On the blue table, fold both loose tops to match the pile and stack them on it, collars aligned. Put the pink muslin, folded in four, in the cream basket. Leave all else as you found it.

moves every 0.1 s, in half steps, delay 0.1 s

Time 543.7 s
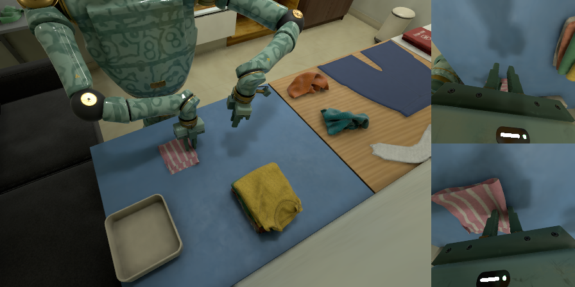C556 R475686369500597477590510542022e412610355 L519654377488599499511500401019e564593439

R497504498
hold
hold
R497504498499500502494
hold
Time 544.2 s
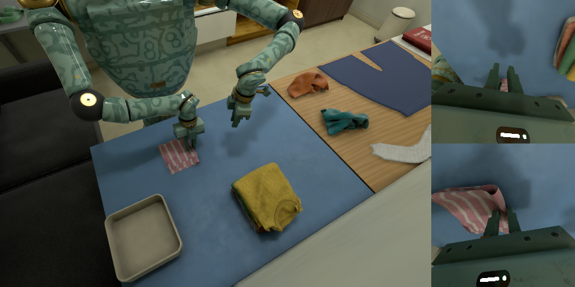C556 R475686369500597477590510542013e411610355 L519654377488599499511500401019e564593439

hold
hold
R497504498500500500496
hold
hold
hold
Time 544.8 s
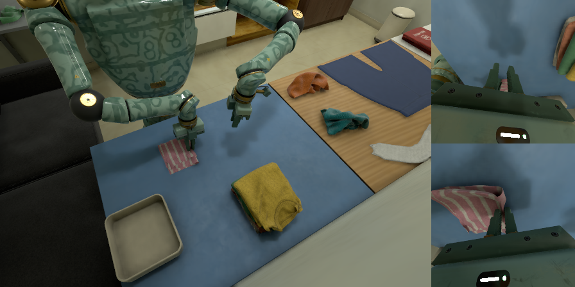C556 R475686369500597477590510542009e411610355 L519654377488599499511500401019e564593439

R497504498500500500495
R497504498500500500495
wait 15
R497506498
R497504498
hold
hold
hold
hold
hold
R498506499
hold
R498504499
hold
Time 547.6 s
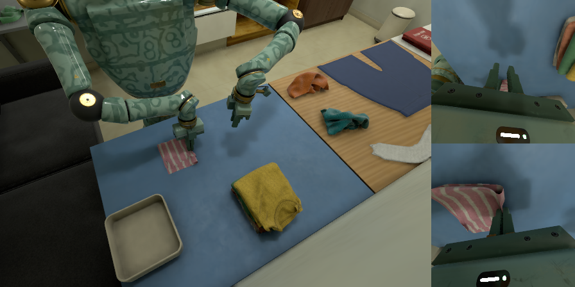C556 R475686369500597477590510542002e411610355 L519654377488599499511500401019e564593439

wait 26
R498498499
R497494498
R494484499
R492474498
R490464497
R490456494500498500500 L499500502
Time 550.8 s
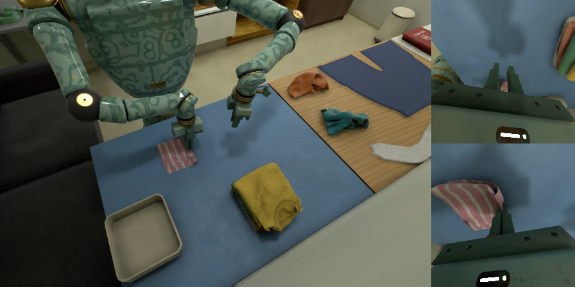C556 R474682368500597477590510542002e409607352 L519654377488599499511500401019e564593439

R487454490
R486452488
R481450485
R478448481501500498500
R476448477
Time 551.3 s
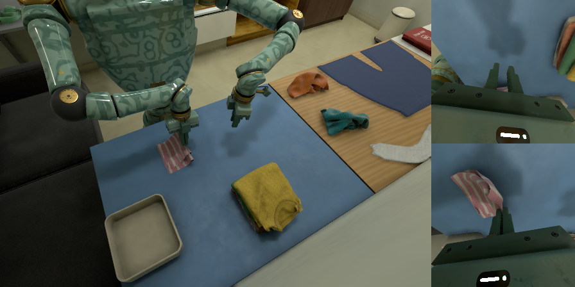C556 R470669365501597477590509543002e404599346 L519654377488599499511500401019e564593439

R471448475
R470448472501500498500
R467450468
R466452467503500499500
R467456465503500499500
